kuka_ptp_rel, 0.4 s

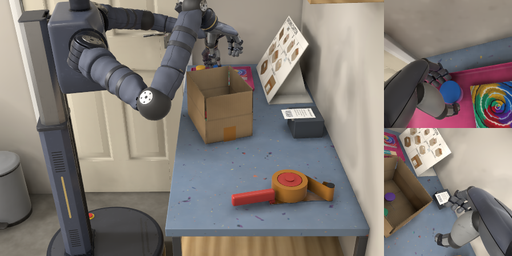R joints 66 55 -28 115 79 -94 17, 501 -249 362, 8 4 -100, 87 49 9, 60, tips 15 9 125, 21 84 125, 4 84 125, -12 85 121, -27 87 109. L joints 65 48 -76 68 46 -85 126, 622 460 39, 23 -11 -97, 13 -98 14, 50, tips 15 -15 124, 21 -80 125, 4 -80 125, -13 -80 121, -28 -83 110. Torso joints 735. Base. Camera 209 -1649 889, 11 87 -49, 99 -15 -4

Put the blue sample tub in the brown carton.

R: GRIP(60.0)
L: PTP_REL {A1 0.00, A2 0.03, A3 0.00, A4 0.06, A5 0.00, A6 -0.01, A7 0.03}
L: GRIP(38.3)
L: SET_thumb({thumb_x 0.1, thumb_y -2.9, thumb_z 0.1})
L: SET_index({index_x 0.0, index_y 5.8, index_z 0.0})
L: SET_middle({middle_x 0.0, middle_y 5.9, middle_z 0.0})
L: SET_ring({ring_x 0.0, ring_y 5.8, ring_z 0.1})
L: SET_little({little_x 0.0, little_y 4.9, little_z 0.1})
